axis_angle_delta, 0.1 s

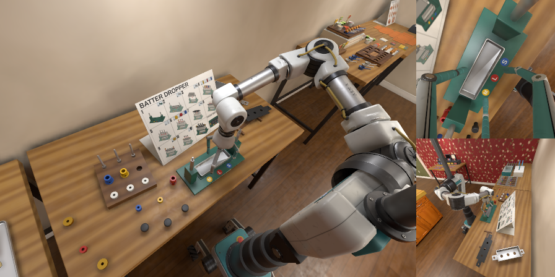R 392 33 930, -1 0 -100, -99 -12 1, 98, tips 0 -56 200, 47 28 199, -48 28 200. Base. Camera 89 372 1627, 48 -41 -78, -51 -85 13

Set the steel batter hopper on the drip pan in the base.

position: -0.3 0.2 -0.1; gripper: 9.9; thumb: 0.0 0.0 0.0; index: 0.0 0.0 0.0; middle: 0.0 0.0 0.0
base: 0.3 -0.1 0.0
